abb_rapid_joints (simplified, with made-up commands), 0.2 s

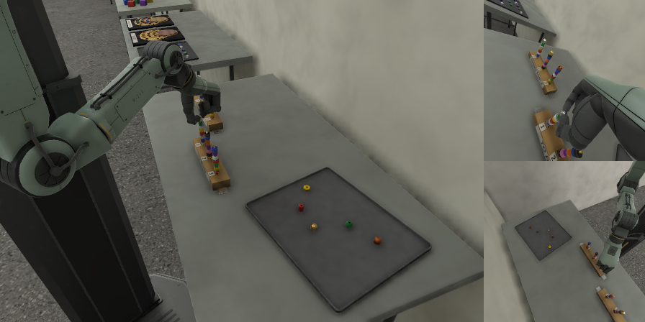R joints -107 -10 116 -2 -69 3, -59 410 110, 0 0 -100, -24 97 0, 1, tips 22 41 128, 24 68 130, 8 53 85, -13 48 76. Torso joints 772. Base. Camera 635 -65 594, -59 53 -61, 69 73 -3
MoveAbsJ [-106.9,-9.5,116.0,-1.9,-69.4,3.3], v10, fine, tool0;
g_MoveTo 0.5;
Set_thumb [21.8,40.9,128.2];
Set_index [24.5,68.2,130.3];
Set_middle [8.4,52.8,85.3];
Set_ring [-13.4,48.4,76.0];
Set_torso [771.8];
Set_base [0.0,0.0,0.0];

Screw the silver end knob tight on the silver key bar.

MoveAbsJ [-109.4,-9.4,115.8,-7.4,-70.3,11.6], v150, fine, tool0;
g_MoveTo 0.0;
Set_thumb [24.2,59.1,119.0];
Set_index [28.5,51.2,120.2];
Set_middle [8.4,52.8,81.1];
Set_ring [-13.4,48.5,73.3];
Set_base [0.1,0.0,0.0];
